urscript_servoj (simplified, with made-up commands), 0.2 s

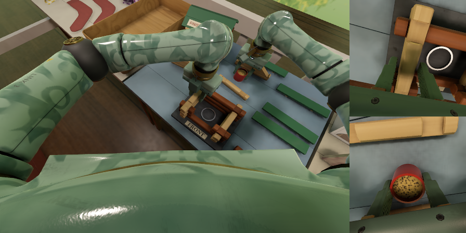R joints 64 45 -58 82 104 -114 -72, 538 -330 868, -1 0 -100, 66 75 -1, 48. L joints 82 -3 -84 92 115 -120 -88, 383 -91 931, 0 -1 -100, -67 -74 0, 36. Torso joints 314. Base. Camera 133 -2 1325, 39 -1 -92, -2 -100 0
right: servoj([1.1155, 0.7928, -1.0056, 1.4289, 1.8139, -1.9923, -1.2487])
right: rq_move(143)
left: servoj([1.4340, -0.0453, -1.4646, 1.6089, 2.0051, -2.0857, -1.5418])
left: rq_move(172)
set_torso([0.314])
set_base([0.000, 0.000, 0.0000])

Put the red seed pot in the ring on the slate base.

right: servoj([1.1528, 0.8297, -1.0265, 1.5336, 1.8924, -2.0528, -1.1399])
right: rq_move(165)
left: servoj([1.5089, -0.0277, -1.4583, 1.6510, 2.0819, -2.0966, -1.4739])
set_base([0.000, 0.000, -0.0001])
